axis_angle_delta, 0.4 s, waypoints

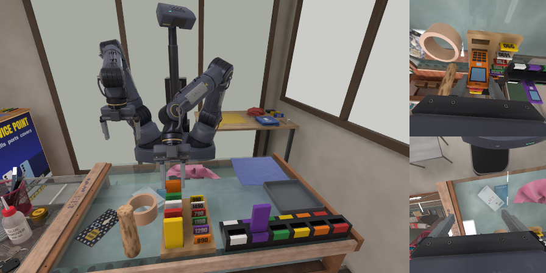R 387 -183 1101, 0 0 -100, 0 100 0, 110. L 628 31 1042, 57 3 -82, -6 100 0, 45. Base. Camera 1100 83 1405, -91 8 -40, 8 100 2

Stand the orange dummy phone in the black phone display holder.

right rotation: -0.51 -0.82 0.25 0.1
left position: 0.0 3.4 2.8; rotation: -0.42 -0.90 -0.10 0.1; gripper: 4.1
